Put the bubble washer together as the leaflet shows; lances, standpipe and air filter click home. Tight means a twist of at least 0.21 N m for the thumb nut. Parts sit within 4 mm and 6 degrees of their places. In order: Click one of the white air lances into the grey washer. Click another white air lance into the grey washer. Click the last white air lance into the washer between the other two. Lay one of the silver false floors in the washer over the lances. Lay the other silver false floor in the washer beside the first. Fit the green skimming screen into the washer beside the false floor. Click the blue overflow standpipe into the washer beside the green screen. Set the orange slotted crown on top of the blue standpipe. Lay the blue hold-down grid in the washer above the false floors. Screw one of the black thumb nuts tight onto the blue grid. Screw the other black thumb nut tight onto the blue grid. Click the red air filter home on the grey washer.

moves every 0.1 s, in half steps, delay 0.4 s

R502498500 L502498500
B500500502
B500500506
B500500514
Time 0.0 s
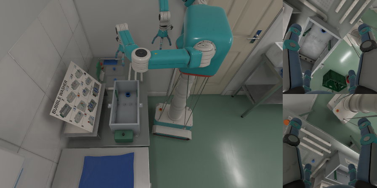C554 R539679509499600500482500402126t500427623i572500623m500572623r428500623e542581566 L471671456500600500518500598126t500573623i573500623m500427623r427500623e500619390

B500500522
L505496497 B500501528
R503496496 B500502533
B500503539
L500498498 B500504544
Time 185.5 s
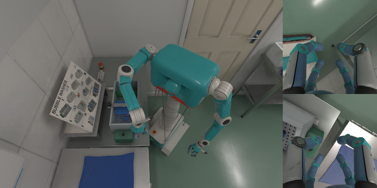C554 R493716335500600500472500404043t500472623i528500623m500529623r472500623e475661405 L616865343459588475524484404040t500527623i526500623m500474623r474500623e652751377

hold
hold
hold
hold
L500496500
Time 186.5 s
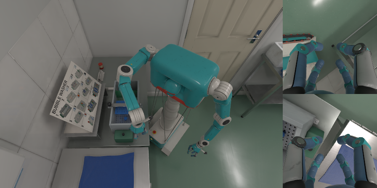C554 R492716336500600500472500404043t500472623i528500623m500529623r472500623e474661406 L615865342459588475524484404040t500527623i526500623m500474623r474500623e652751377

R449462623502480502500e423468609
R447462625502480502500e434470615
R445462625502478502500 L502498500
R441460622502478502500
R439462620502480502500
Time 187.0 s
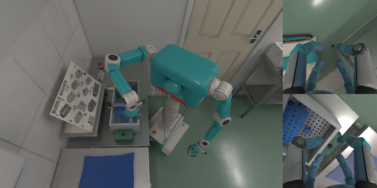C554 R482709361498600499486499401043t500472623i528500623m500529623r472500623e455654424 L614865342459588475523484404040t500527623i526500623m500474623r474500623e651751377

R435462619502480502500
R432460616504478503500
R428460614504478503500e502492632
R427460609502478502500e515492630
R423460607502478502500e524496622
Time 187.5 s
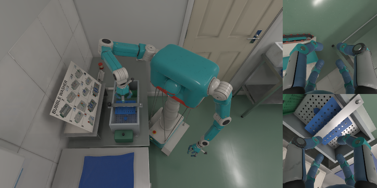C554 R468700391497600499503499400043t500472623i528500623m500529623r472500623e440648457 L615866342459588475524484404040t500527623i526500623m500474623r474500623e652751377

R417462606502478502500e532500611
R414462601502480502500
R411460597502480502500
R407460594502478502500
R405462592501478504500
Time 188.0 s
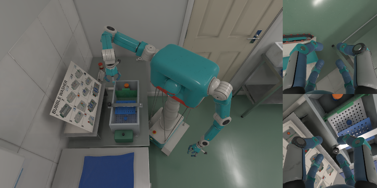C554 R449690421495600499524501403043t500472623i528500623m500529623r472500623e442647492 L615865342459588475524484404040t500527623i526500623m500474623r474500623e652751377

R402466591503478505500
R398476588503478505500
R401504583501480504500
R408546574501482504500
R421582560502484502500
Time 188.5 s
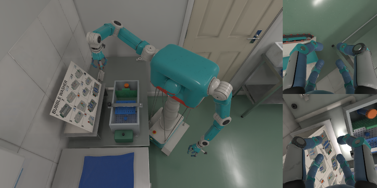C554 R422679450493600499544502410043t500472623i528500623m500529623r472500623e451648513 L615865342459588475524484404040t500527623i526500623m500474623r474500623e652751377

R437608546502488502500
R451622536501490504500
R458626531500492502500
R459626530500494502500
R459628528500494502500
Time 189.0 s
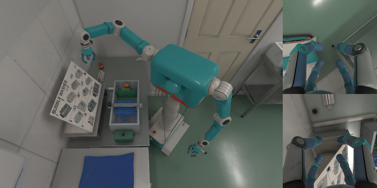C554 R398690471492600500558504419043t500472623i528500623m500529623r472500623e454649518 L615865342459588475524484404040t500527623i526500623m500474623r474500623e652751377

R461628528500492502500
R461628528502492502500e467532466
R463620526502494502500e468536462
R468606521500496502500
R477588518500496502500
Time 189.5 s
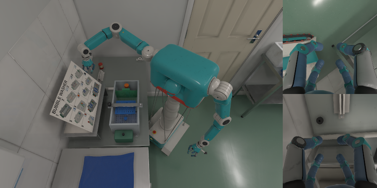C554 R386725479491600500564506423043t500472623i528500623m500529623r472500623e451654517 L615865342459588475524484404040t500527623i526500623m500474623r474500623e652751377

R484564513
R490540509
hold
R500500502
hold
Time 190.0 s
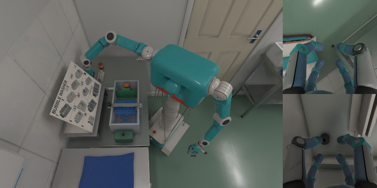C554 R378754485490600500568507427043t500472623i528500623m500529623r472500623e443665508 L615865342459588475524484404040t500527623i526500623m500474623r474500623e652751377

hold
R489510492500498500500
R478524484
R482532487
R490532496
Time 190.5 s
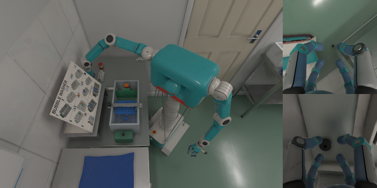C554 R377758486490599500568507427043t500472623i528500623m500529623r472500623e442668506 L615865342459588475524484404040t500527623i526500623m500474623r474500623e652751377

R498518502
hold
hold
R500498500t500503500i497500500m500497500r504500500
R500498500502502500500t500511500i489500500m500489500r512500500
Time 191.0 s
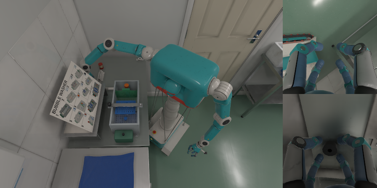C554 R373765484490600500569507428043t500472623i528500623m500529623r472500623e439674501 L615865342459588475524484404040t500527623i526500623m500474623r474500623e652751377

Rm500489500
Ri492500500r508500500
Rt500507497i488500495m500488495r512500495
Rt500518489i473500483m500473483r528500482
R502494500t500528479i461500467m500461467r539500466
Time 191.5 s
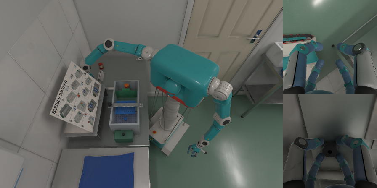C554 R373765484490599501569507428037t500475623i525500623m500526623r475500623e439675500 L615865342459588475524484404040t500527623i526500623m500474623r474500623e652751377

R507466497500496500500t500528479i461500466m500461466r539500465
R513432494500492500500m500462467r539500466
R524400490500484500500m500462468r538500468
R537382486502478498500t500526481i462500468
R544376481502474498500
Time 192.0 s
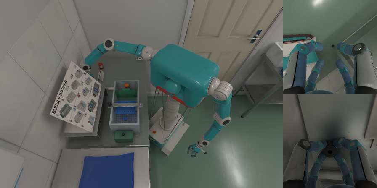C554 R374764484490600501569508428022t500483621i518500622m500519622r482500622e439675501 L615866342459588475524484404040t500527623i526500623m500474623r474500623e652751377

R546376479502472498500
R546376479503472496500
R548376480503472496500
R548376480503472496500
R548378480502472498500
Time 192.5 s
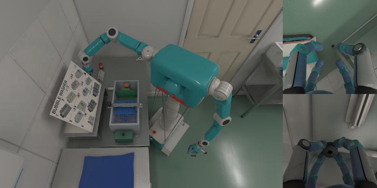C554 R382736480490600500581508441022t500483621i518500622m500519622r482500622e446660511 L615865342459588475524484404040t500527623i526500623m500474623r474500623e652751377

R548380480502470498500
R553384476503466496500
R573410464503454494500
R595442451503442494500
R609482445503434494500
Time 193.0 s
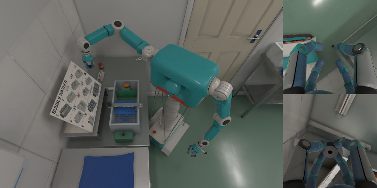C554 R394706474492600500592508462022t500483621i518500622m500519622r482500622e454651519 L615865342459588475524484404040t500527623i526500623m500474623r474500623e652751377

R612510440501430494500
R610524435501430494500
R611526431501428494500
R608526427499428494500
R606526427499428494500
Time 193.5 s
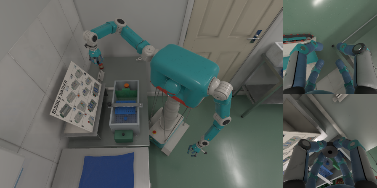C554 R415687463496600500600504507022t500483621i518500622m500519622r482500622e457649521 L615865342459588475524484404040t500527623i526500623m500474623r474500623e652751377

R602526424499430494500e459496440
R600526422497430493500e458490424
R599524417497430493500
R597526417497430493500
R594524414495430495500
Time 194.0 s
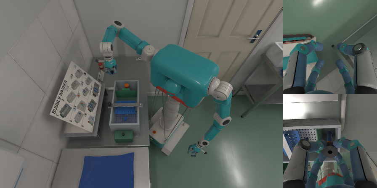C554 R447695442501600500569499573022t500483621i518500622m500519622r482500622e452649515 L615865342459588475524484404040t500527623i526500623m500474623r474500623e652751377

R592524412495430495500e472506367
R590522410493430495500e485508362
R586522413493432495500e497516364
R576520422493440495500e506520377
R566518432495448495500e513520397
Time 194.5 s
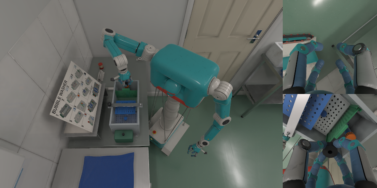C554 R473702419506600500509500600022t500483621i518500622m500519622r482500622e440649488 L615865342459588475524484404040t500527623i526500623m500474623r474500623e651751377

R551512448494460497500
R537508462494472499500
R519502481496486499500
hold
hold
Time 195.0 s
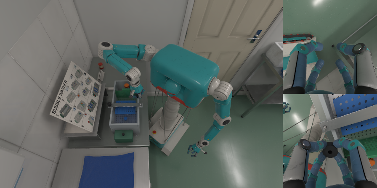C554 R494708397511599500454505589022t500483621i518500622m500519622r482500622e440652453 L615866342459588475524484404040t500527623i526500623m500474623r474500623e652751377

hold
R496524497
R495548495498500502500
R495550495
R498536498
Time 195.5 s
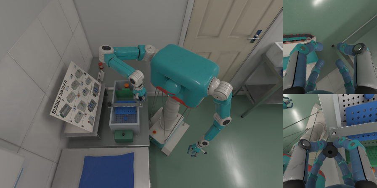C554 R497709393511599499446507584022t500483621i518500622m500519622r482500622e442654446 L615865342459588475524484404040t500527623i526500623m500474623r474500623e652751377

R500522500
R502514502
R500510502
R500508500
hold
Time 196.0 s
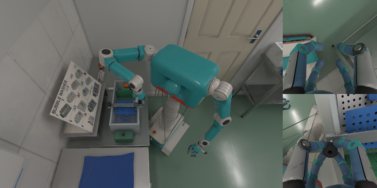C554 R496720392510599498446507584022t500483621i518500622m500519622r482500622e441660445 L615866342459588475524484404040t500527623i526500623m500474623r474500623e652751377

hold
R502498500
hold
hold
R502500500
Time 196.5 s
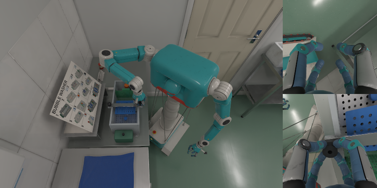C554 R496722393510599498446507584022t500483621i518500622m500519622r482500622e440662445 L615865342459588475524484404040t500527623i526500623m500474623r474500623e652751377

R502504500
R502506500
R500506500
hold
hold
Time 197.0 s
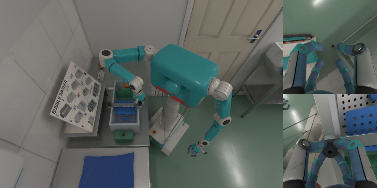C554 R496722393510599498446507584022t500483621i518500622m500519622r482500622e440662445 L615865342459588475524484404040t500527623i526500623m500474623r474500623e652751377

R500502500498524500500e502492502
R502502500498550500500
R502502500498578498500
R502502500498602498500
R502502500498612500500
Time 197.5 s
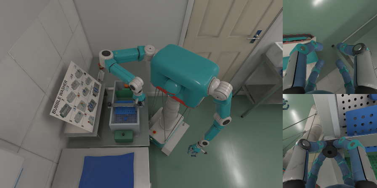C554 R496723393510600498447507585022t500483621i518500621m500519621r482500622e440662444 L615865342459588475524484404040t500527623i526500623m500474623r474500623e652751377

R502502500498614500500
R502502500498614500500
R502502500498614500500e509490481
R502502500498614500500
R502502500496614499500
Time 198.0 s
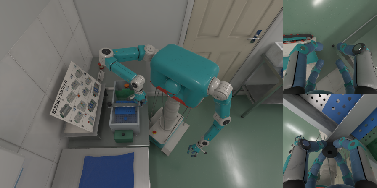C554 R496723393505599490517509598022t500483621i518500621m500518621r482500622e441659446 L615865342459588475524484404040t500527623i526500623m500474623r474500623e652751377

R502502498496614499500
R502502498498614500500e517492470
R500502498498614500500
R500502498498614502500
R500502498498614502500i462500468m500463470
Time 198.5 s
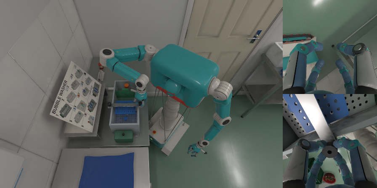C554 R496723393492599488596511525022t500483621i518500621m500518621r482500622e443657441 L615865342459588475524484404040t500527623i526500623m500474623r474500623e651751377

R500502498498614502500
R500502498498614502500
R500502498498616500500e508498489
R498502498498616500500
R498502498498614502500
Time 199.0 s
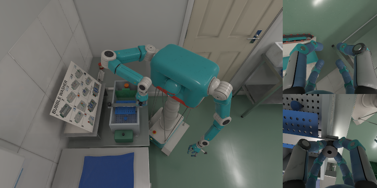C554 R496723393485599498576510436022t500482621i518500621m500518621r482500622e447655435 L615865342459588475524484404040t500527623i526500623m500474623r474500623e652751377

R498502498500614502500
R498502498498614500500e496492510
R498502500498616500500
R500502500498616500500
R500502500500614500500
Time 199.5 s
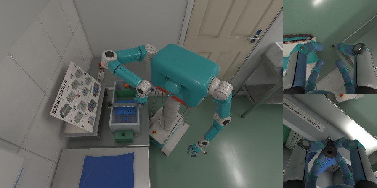C554 R496723393491599510473507404022t500483621i518500621m500518621r482500622e448655433 L615865342459588475524484404040t500527623i526500623m500474623r474500623e651751377

R500502500500612500500
R500502500500608500500 L500498500
R500502500498598500500
R500500500500560500500
R500500500500522500500
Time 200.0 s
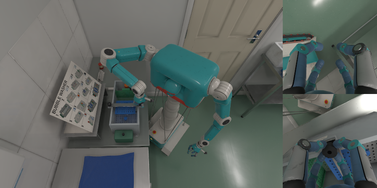C554 R496724393504599511403506475022t500483621i518500621m500518621r482500622e446653437 L615865342459588475524484404040t500527623i526500623m500474623r474500623e651751377

hold
hold
R500498500
hold
hold
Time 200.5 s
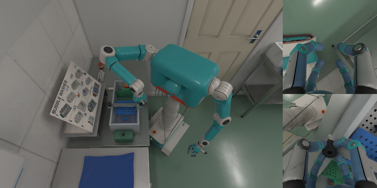C554 R496724393508599506405506531022t500483621i518500621m500518621r482500622e445652441 L615866342459588475524484404040t500527623i526500623m500474623r474500623e651751377

hold
R500500500t500524484i466500475m500467476r535500473
R500502500500498500500t500511495i484500492m500484493r517500492
R500502500500492498500t500499500i500500501m500500501r500500501
R500502500498484498500t500498500i501500500m500501500r499500500
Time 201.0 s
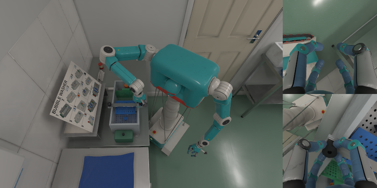C554 R496723393508599506405506531022t500483621i518500621m500518621r482500622e445652441 L615866342459588475524484404040t500527623i526500623m500474623r474500623e651751377

R500502500496464497500t500497500i502500500m500502500r498500500
R502502500494442497500t500497499i503500499m500503499r497500499
R502500500492416497500t500494500i506500500m500506500r494500499
R502498500490398496500t500494501i507500501m500507501r493500500
R500496502488390496500m500505502e498510500
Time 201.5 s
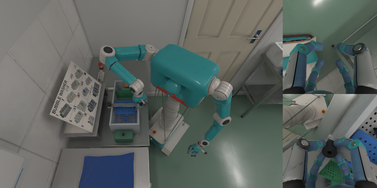C554 R496724393509599506403507522027t500480622i520500622m500521622r479500623e444652441 L615865342459588475524484404040t500527623i526500623m500474623r474500623e651751377

R500498502490388496500m500502501r497500501
R500496500490388496500t500499501
R502498500490388496500i501500501
R502498502490388496500e498506502
R500496502492388499500
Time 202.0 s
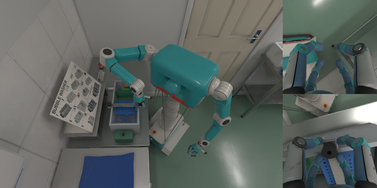C554 R496724393507600505420509440041t500473622i527500622m500528623r472500623e443656441 L615865342459588475524484404040t500527623i526500623m500474623r474500623e651751377

R500496500492388499500
R502498500492388499500
R500498502492388499500
R500496500494388499500
R502496500494388499500e500504498
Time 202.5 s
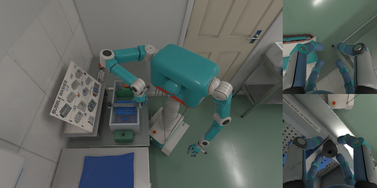C554 R496724393504600504512503401041t500473623i528500623m500528623r472500623e443658440 L615866342459588475524484404040t500527623i526500623m500474623r474500623e651751377

R502498500494386499500
R502498502496388499500
R502498502496388499500
R500496500496388499500e500506498
R500496500496388501500
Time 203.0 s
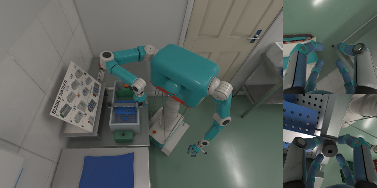C554 R496723392503600502592499461041t500473623i528500623m500528623r472500623e442662440 L615866342459588475524484404040t500527623i526500623m500474623r474500623e651751377

R502496500496388501500
R502498502498386500500
R500498502498388502500e500502500
R500498500498388502500
R500496500498388502500
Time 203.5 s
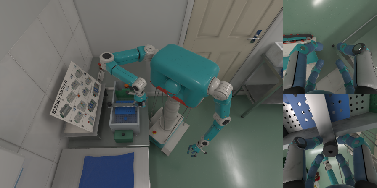C554 R496723392500600501580499560041t500473623i528500623m500528623r472500623e442664440 L615866342459588475524484404040t500527623i526500623m500474623r474500623e651751377

R500496500500390502500
R500498502500404502500e503500496
R502498502500426500500
R502498502500458500500
R500498500
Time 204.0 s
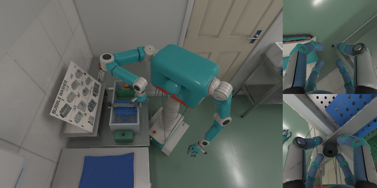C554 R496723392498600500488500599041t500473623i528500623m500528623r472500623e442666439 L615865342459588475524484404040t500527623i526500623m500474623r474500623e652751377

hold
hold
Rt500504500i495500500m500496500r504500500
R502498502500502500500t500511500i488500500m500489500r512500500
R502498502500506500500t500508497i488500496m500488496r512500496
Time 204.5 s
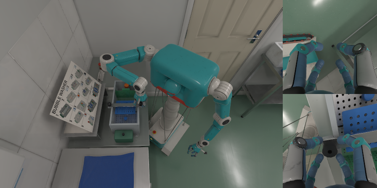C554 R496723392498600500446499584041t500473623i528500623m500528623r472500623e442666439 L615866342459588475524484404040t500527623i526500623m500474623r474500623e651751377

R500498500500512500500t500502500i497500500m500498500r502500500
R500498500500522500500t500502499i496500499m500497499r503500499
R500496500500530500500t500516494i479500490m500479490r521500490
R502496500498546500500t500527484i464500474m500464475r537500475
R502498502498562500500t500530478i459500464m500459465r541500465
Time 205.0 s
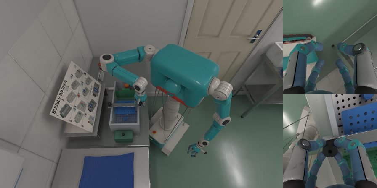C554 R496723393498600500449499586027t500480622i520500623m500520622r480500622e442666439 L615866342459588475524484404040t500527623i526500623m500474623r474500623e651751377

R502496502500584500500t500528479i461500466
R504496503500602500500t500527481i463500468m500460467r540500467
R504496503498610502500
R504496503498612500500t500526481i463500468m500459466e502488500
R504496501498612500500
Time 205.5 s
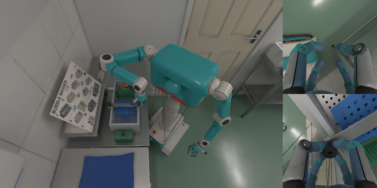C554 R496723392498600500489500599022t500484621i516500622m500520622r481500622e442666439 L615866342459588475524484404040t500527623i526500623m500474623r474500623e651751377

R506496501498612500500
R506496499498612500500
R504496499498614500500
R504496499498614502500
R505496497498614502500
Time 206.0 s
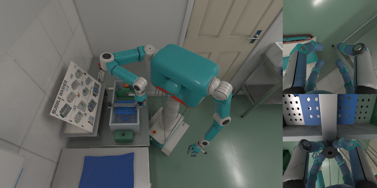C554 R496723393498600500572502569022t500484621i516500622m500520622r481500622e442664439 L615865342459588475524484404040t500527623i526500623m500474623r474500623e651751377

R505496497498612500500i463501468r540501466e502488498
R503496496498614500500
R503496494498614502500
R501496494498612502500i463501468m499459466r540501466
R501496494496612499500i463501468m499459466r540501466
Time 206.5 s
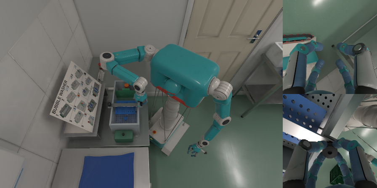C554 R496723393497600500593502462022t500484621i516500622m500520622r481500622e443663439 L615865342459588475524484404040t500527623i526500623m500474623r474500623e651751377

R499496496496614499500i463501468m499459466r540501466
R499496496498614502500i463502468m499459466r540501466e502484500
R499496496500614502500i463502468m499459466r540502466
R497496495498614500500i463502469m499459466r540502466
R496496497498614500500i463502469m499459466r541502466
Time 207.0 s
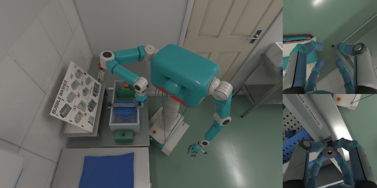C554 R496723393498600500514500401022t500484621i516500622m500520622r481500622e443661439 L615865342459588475524484404040t500527623i526500623m500474623r474500623e651751377

R496496499498614502500i463502469m499459466r540502466
R496496499498614502500i463502468m499459465r540502465
R496496499498614500500i463502469m499459466r540502466
R496496501498610500500i463502469m499459466r540502466
R498496502500588500500i463502468m499459465r541502465
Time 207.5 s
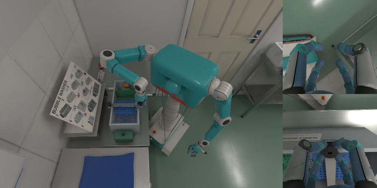C554 R497723393498600500421498439022t500484621i516500622m500520622r481500622e444658439 L615866342459588475524484404040t500527623i526500623m500474623r474500623e652751377

R497496504500562500500i463502468m499459465r541502465
R497496504500534502500i463502468m499459465r541502465
R497496504500512502500i463502469m499459465r541502465
Ri463503469m499459465r541502465
Ri463503469m499459465r541502465
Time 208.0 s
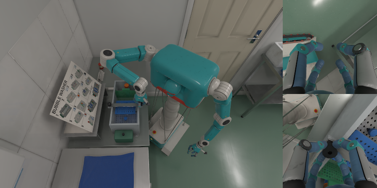C554 R496724392498600500403498526022t500484621i516500622m500520622r481500622e444657439 L615866342459588475524484404040t500527623i526500623m500474623r474500623e652751377

R500498502500500500500i463503469m498459465r541502465
Rt500526482i463503469m498459465r541502465
Ri463503469m498459465r541503465
Ri463503470m498459465r541503465
R500498502500500500500i463503470m498459465r541503465
Ri463503470m498459465r541503465
Ri463503469m498459464r541503464
Ri464503470m498459465r541503465
Rt500524483i465502472m498460467r540502467
Rt500513493i480502489m499477487r523502487
R499496504500496500500t500499500i499500500m500499500r501500500
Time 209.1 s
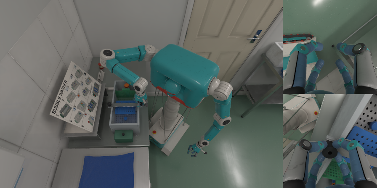C554 R496724392498600500407498536022t500484621i516500622m500520622r481500622e444656439 L615866342459588475524484404040t500527623i526500623m500474623r474500623e652751377

R499496504500492500500t500499500i501500500m500501500r499500500
R500496502500488500500t500498500i502500500m500502500r498500500
R500498502500472500500t500498499i502500499m500503499r497500499
R500498502500450500500t500495500i506500500m500505500r495500500
R500498502500426500500t500494500i507500500m500504500
R500498500502404500500t500495501m500503501r497500501
R500498500502392500500
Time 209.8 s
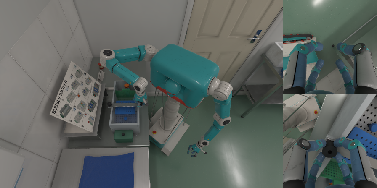C554 R496723392498600500404498529028t500480622i520500623m500522623r478500623e444656439 L615866342459588475524484404040t500527623i526500623m500474623r474500623e652751377

R502496500500388500500e500502500
R502498502500388500500
R502498502502388500500
R500498500502388500500
R500498500502388500500
